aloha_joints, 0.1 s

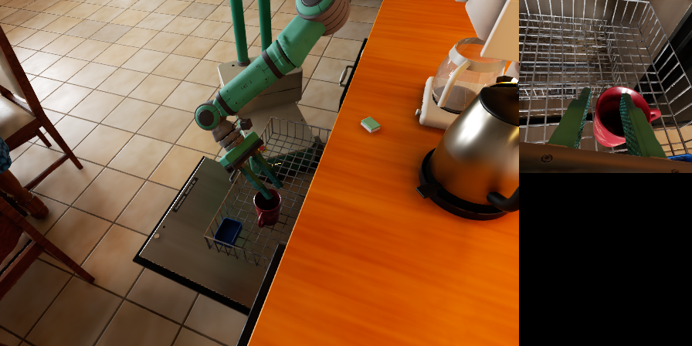R joints -3 74 125 87 144 92 33, 656 -204 116, 63 44 -64, 63 -78 8, 41. Camera 1195 -330 878, -62 11 -78, 25 96 -7
[-0.048, 1.288, 2.190, 1.516, 2.507, 1.609, 0.577, 0.32]

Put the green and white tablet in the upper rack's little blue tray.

[-0.078, 1.365, 2.150, 1.633, 2.447, 1.657, 0.593, 0.32]
